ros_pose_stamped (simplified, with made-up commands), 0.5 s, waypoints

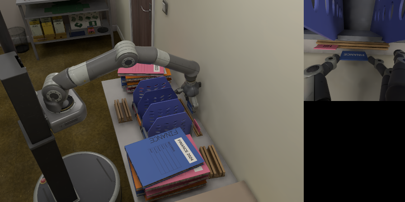R 755 -258 115, 13 -2 -99, 32 95 2, 83, tips 0 -55 176, 30 115 165, 0 51 178, -30 116 164. Base. Camera -128 -1052 1181, 44 60 -67, 81 -58 1
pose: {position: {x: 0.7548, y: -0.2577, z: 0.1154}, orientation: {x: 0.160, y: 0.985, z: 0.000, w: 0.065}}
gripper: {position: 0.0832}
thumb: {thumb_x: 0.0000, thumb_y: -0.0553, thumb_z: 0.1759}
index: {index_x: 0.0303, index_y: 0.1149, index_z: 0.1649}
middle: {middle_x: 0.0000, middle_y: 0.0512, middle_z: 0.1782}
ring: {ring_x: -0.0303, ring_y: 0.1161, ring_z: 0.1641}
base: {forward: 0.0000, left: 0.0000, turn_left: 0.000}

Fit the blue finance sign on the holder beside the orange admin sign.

pose: {position: {x: 0.6612, y: -0.2413, z: 0.2705}, orientation: {x: 0.148, y: 0.986, z: -0.005, w: 0.079}}
gripper: {position: 0.0680}
thumb: {thumb_x: 0.0000, thumb_y: -0.0528, thumb_z: 0.1759}
index: {index_x: 0.0303, index_y: 0.1155, index_z: 0.1643}
middle: {middle_x: 0.0000, middle_y: 0.0481, middle_z: 0.1781}
ring: {ring_x: -0.0303, ring_y: 0.1162, ring_z: 0.1639}
